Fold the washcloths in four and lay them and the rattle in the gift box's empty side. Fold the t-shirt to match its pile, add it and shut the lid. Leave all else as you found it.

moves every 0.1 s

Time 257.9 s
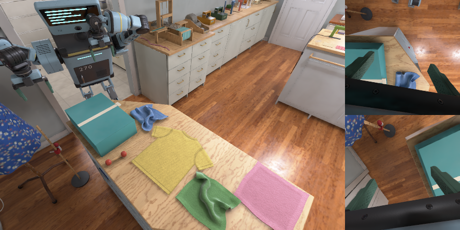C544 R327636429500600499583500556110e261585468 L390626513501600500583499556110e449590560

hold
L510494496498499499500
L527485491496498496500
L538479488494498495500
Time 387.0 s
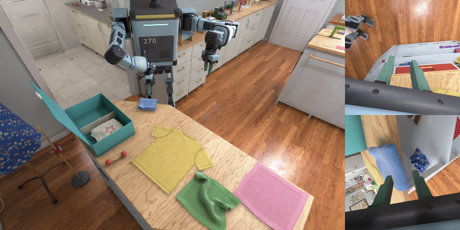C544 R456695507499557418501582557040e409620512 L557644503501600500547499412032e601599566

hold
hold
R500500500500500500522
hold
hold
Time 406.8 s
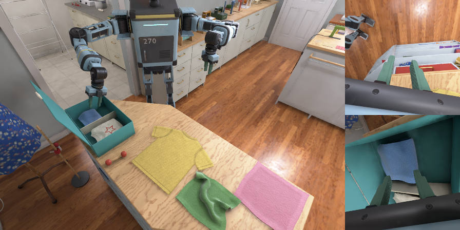C544 R378675454470591471567542562045e353600529 L557644503501600500547499412032e601599566

R506477505503500497500
R507476504503500497500
R507477504504500497500
R507477504504500497500
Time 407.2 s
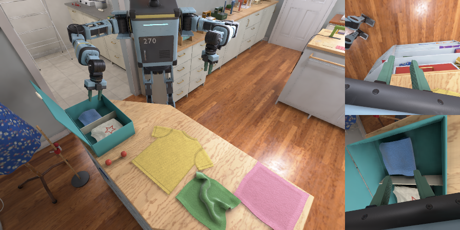C544 R381664456474593476568536564045e352595530 L557644503501600500547499412032e601599566

R507477504503501497500
R507477505503501497500
R507477505503500496500
R506480504503500497500
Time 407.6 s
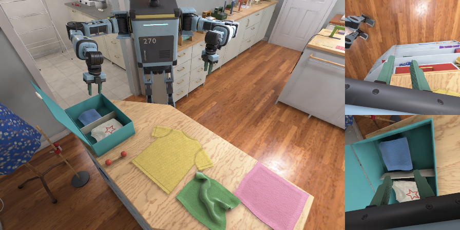C544 R383655458478595479570530565045e351591531 L557644503501600500547499412032e601599566

R504484502503500498500
R503490501e501493500
hold
hold
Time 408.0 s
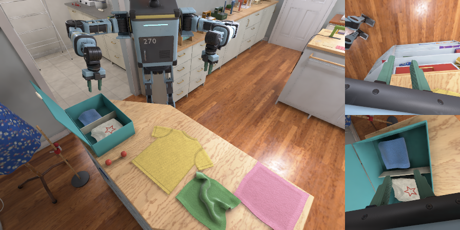C544 R385649459481597483571526566045e352589531 L557644503501600500547500412032e602599566

hold
hold
R508499504501496499496 L495500499500501500496
R519497509502492499500 L488499498500503500500
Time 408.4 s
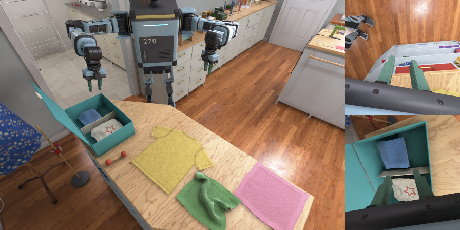C544 R386649459481597482570526566044e352589531 L557644503501600500547499412031e601599565

R529495514504488499496 L481498497500505500500
R536495517505484498500 L476497496500506500500
R540494518505482498496e510494494 L474497495500507500500
R540494519505483498500e512493493 L475497495500507500500
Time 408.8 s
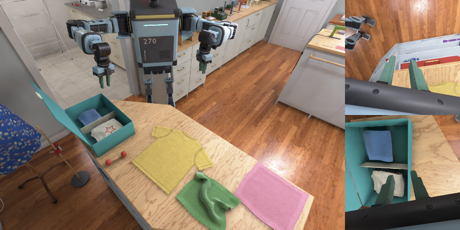C544 R402647466488598485553519583033e355587529 L546643501501600499538499408028e597599560

R540493519505483498495e513494492 L475497496500506501500
R539495519505482498500e514496491 L474498496500506501500
R540494519505482498500e515496491 L474497496500507500500
R540493519505483498500e518496490 L474496496500507500500
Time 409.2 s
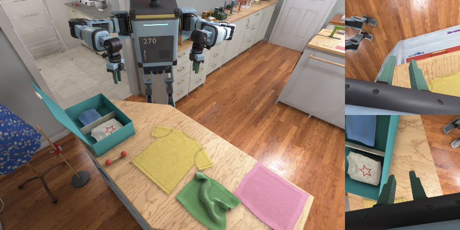C544 R420644474494599490529512595028e361585525 L535641500500600499529499404028e591598553

R540494520505483498500e520496489 L474497495500506500500
R539493519505483498500 L475497495500506500500
R539493519505482498500 L475498496500507500500
R538494519505483498500 L475497496500507500500
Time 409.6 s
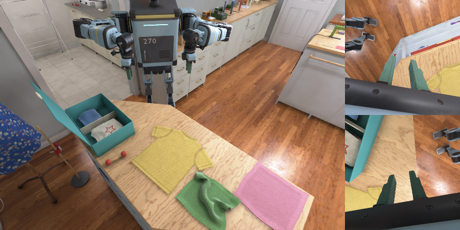C544 R437641483498600496502504600028e370583520 L524640498501600500519500402028e584597546

R531496516504486499500 L479497497500505500500
R522496510502490499500 L486498497500503501500
R512498506501495499500 L492499498
L498500500
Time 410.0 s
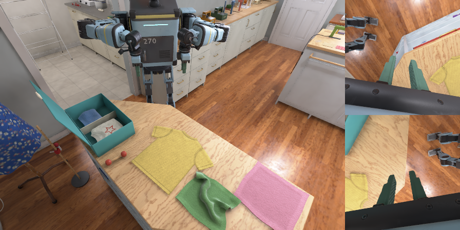C544 R448639487500600500486500599028e377583517 L517639497500600500514500401028e579597542

hold
hold
hold
B501502499
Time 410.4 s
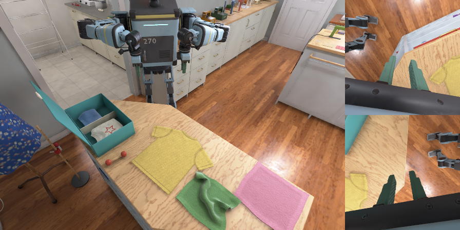C544 R448639488500600500487500599028e377583517 L517639497500600500514500401028e579597543

B501505496
B502508494
B503511492
B503513490
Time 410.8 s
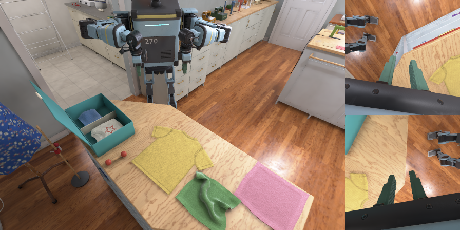C544 R449639487500600500489500599028e378584518 L519639496500600500512500401028e582597540

B504516487
B505519485
B505522483
B506524481
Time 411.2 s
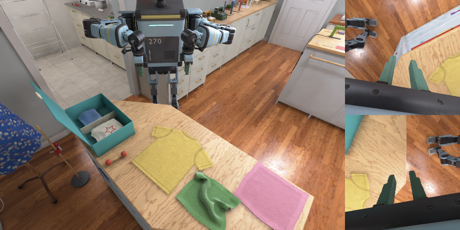C544 R452639487500600500494500600028e383584521 L522639492500600500507500400028e587597534

B506527479
B507529477
B508531475
B508532474
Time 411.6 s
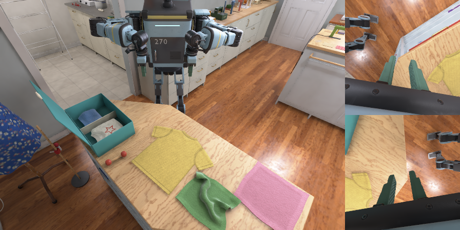C544 R457639487500600500501500600028e390583526 L527639487500600500500500400028e595597524

B508534474
B509535473
B510536471
R500500499 B510537470
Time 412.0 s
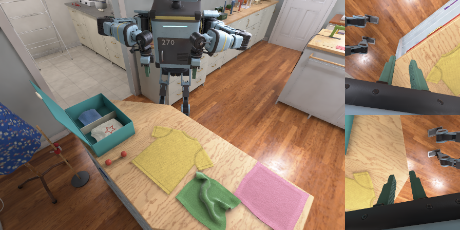C544 R463639486500600500510500600028e400583531 L533639480500600500491500400028e603597512

B509538470
B509539470
B510539470
B510538470
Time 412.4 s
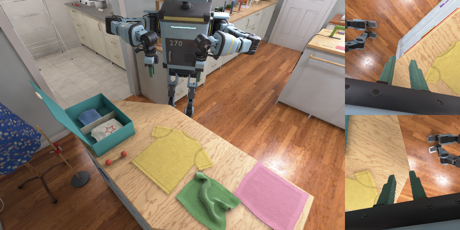C544 R470639485500600500519500598028e410583535 L539639472500600500482500402028e611597497

B510538469
B510537470
B509536471
L500500500 B509535473
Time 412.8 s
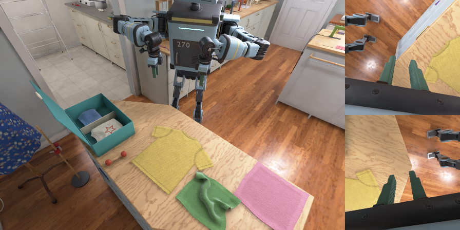C544 R475639483500600500528500596028e421583539 L543639464500600500473500404028e617597482

B509534473
B508533474
B507531476
B507529478
